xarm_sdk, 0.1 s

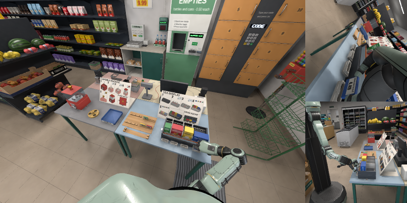R 580 100 66, 23 37 -90, -53 82 21, 30, tips 19 23 149, 20 90 150, 8 54 76, -14 52 68. Base. Head 51 43. Camera 82 65 896, 46 57 -68, 78 -63 0
arm.set_servo_cartesian([579.9, 99.9, 65.9, 167.0, 22.8, -152.2])
arm.set_gripper_position(220)
arm.move_thumb(19.5, 23.2, 148.9)
arm.move_index(19.6, 90.3, 149.9)
arm.move_middle(8.2, 53.9, 75.9)
arm.move_ring(-14.2, 51.7, 68.0)
base.move(0.0, 0.0, 0.0)
head.move(51.2, 43.1)

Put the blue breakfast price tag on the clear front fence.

arm.set_servo_cartesian([581.3, 99.7, 64.7, 167.9, 22.1, -151.9])
arm.set_gripper_position(106)
arm.move_thumb(19.8, 33.6, 147.5)
arm.move_index(20.8, 80.9, 148.7)
arm.move_middle(8.3, 53.4, 76.2)
arm.move_ring(-14.2, 51.8, 68.0)
base.move(-0.3, 0.0, 0.0)
head.move(51.1, 43.1)
